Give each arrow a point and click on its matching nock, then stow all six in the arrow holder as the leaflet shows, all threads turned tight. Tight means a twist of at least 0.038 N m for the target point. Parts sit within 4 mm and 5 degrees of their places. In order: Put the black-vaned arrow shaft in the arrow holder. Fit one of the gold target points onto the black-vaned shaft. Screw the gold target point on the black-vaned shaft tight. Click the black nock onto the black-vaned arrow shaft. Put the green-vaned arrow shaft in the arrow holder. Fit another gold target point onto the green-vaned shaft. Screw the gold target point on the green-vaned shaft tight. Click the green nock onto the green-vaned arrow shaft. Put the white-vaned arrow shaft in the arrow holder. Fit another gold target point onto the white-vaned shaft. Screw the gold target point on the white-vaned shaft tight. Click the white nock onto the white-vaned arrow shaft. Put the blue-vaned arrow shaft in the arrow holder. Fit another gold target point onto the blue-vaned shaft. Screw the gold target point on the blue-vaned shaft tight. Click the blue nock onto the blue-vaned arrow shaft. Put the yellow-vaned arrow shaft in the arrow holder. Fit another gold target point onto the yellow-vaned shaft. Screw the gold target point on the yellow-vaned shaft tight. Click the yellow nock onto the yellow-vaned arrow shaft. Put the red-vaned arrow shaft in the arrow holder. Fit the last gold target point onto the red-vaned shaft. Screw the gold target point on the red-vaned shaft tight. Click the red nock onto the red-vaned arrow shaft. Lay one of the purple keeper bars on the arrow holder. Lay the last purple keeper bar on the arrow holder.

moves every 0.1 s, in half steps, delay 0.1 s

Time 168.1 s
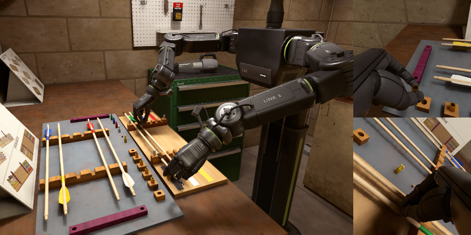C522 R468597482500600500410500456000t512535605i520541605m506543606r492534555l482533549e498529564 L497591385444580522546508588000t513469604i513450605m506463558r492466551l482466546e602529402

L516488511466512472500
L515492513464512472500
R500498502 L514496512466512472500
L514496510469510475500
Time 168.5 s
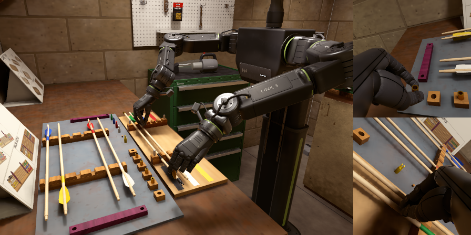C522 R468598482500600500410500456000t512535605i520541605m506543606r492534555l482533549e497529564 L500589386457590510554516583000t513469604i513450605m506463558r492466551l482466546e601525402

L512496510471510475500
L512496510471510477500
L512498510471510475500t501496499i500503499
L512498510473510477500
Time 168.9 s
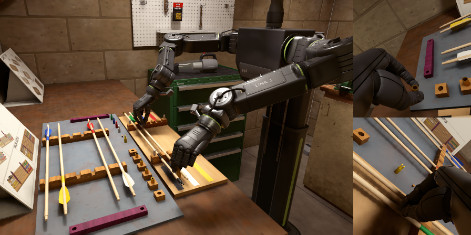C522 R468598482500600500410500456000t512535605i520541605m506543606r492534555l482533549e497529564 L503589387473596493562523575000t513469604i513450605m506463558r492466551l482466546e599522402

L510498510473510475500
L512498510473510475500e485500505
L512498510473510475500e483508505
L512498510475510474500e481506506
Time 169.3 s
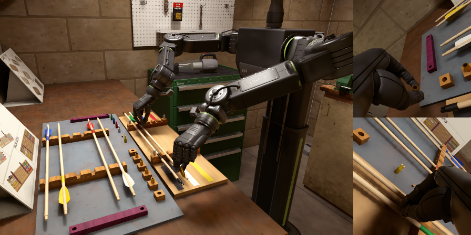C522 R468598482500600500410500456000t512535605i520541605m506543606r492534555l482533549e498529564 L505589388486597479570525567000t514469604i513450605m506463558r492466551l482466546e597520403

L512500510472512471500e475498509
L514500512470512469500e477504506
L517502513469512467500e479510506
L517504513469512467500e473506509
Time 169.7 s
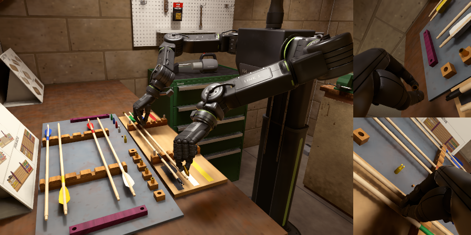C522 R468598482500600500410500456000t512535605i520541605m506543606r492534555l482533549e497529564 L507589388500593464578523558000t514469604i513450605m506463558r492466551l482466546e594521404

L518508511472512469500
L518510511474510472500
L518512511478508480500
L518516511483508483500
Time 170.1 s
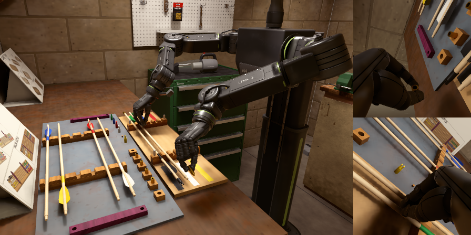C522 R468598482500600500410500456000t512535605i520541605m506543606r492534555l482533549e498529564 L510590389512586451585517550000t514469604i513450605m506463558r492466551l482466546e591522405

L518526511485506485500
L517538513485506487500
L508544513
L500542512
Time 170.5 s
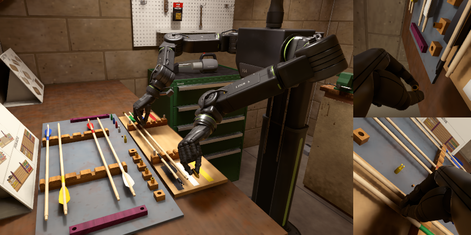C522 R468598482500600500410500456000t512535605i520541605m506543606r492534555l482533549e497529564 L513593391518579441588513545000t514469604i513450605m506463558r492466551l482466546e588523406

L496528509498500498500
L497514507
hold
hold
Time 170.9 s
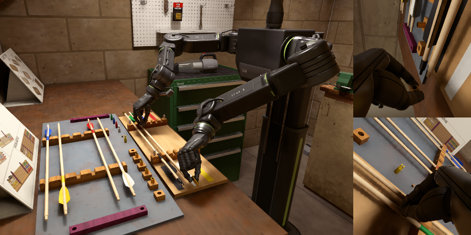C522 R468598482500600500410500456000t512535605i520541605m506543606r492534555l482533549e498529564 L513600392519576438589512543000t514469604i513450605m506463558r492466551l482466546e585526407

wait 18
R502502502
R500514500
R500522500
R500524500
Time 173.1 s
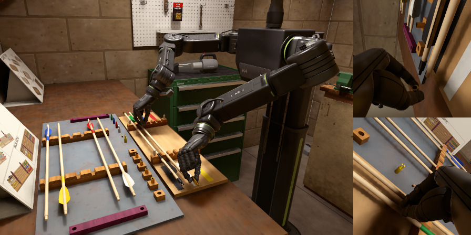C522 R468598482500600500410500456000t512535605i520541605m506543606r492534555l482533549e498530564 L513600392519576438589512543000t514469604i513450605m506463558r492466551l482466546e585526407

R500520502t501507498i499497499m499497499
R503520504t501510497i498494498m499496498r500500499l500500499
R503524504r500500498l500500498
R502528502
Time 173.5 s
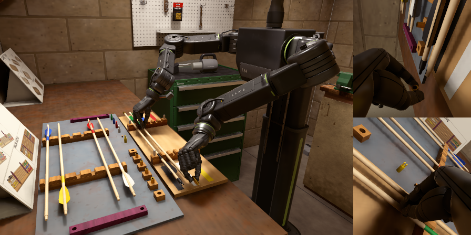C522 R468600481500600500410500456000t512536605i520541605m505544606r492534554l482533549e498531563 L513600392519576438589513543000t514469604i513450605m506463558r492466551l482466546e585526407

R501530504t502509497i499495498r500500498
R501532504
hold
hold
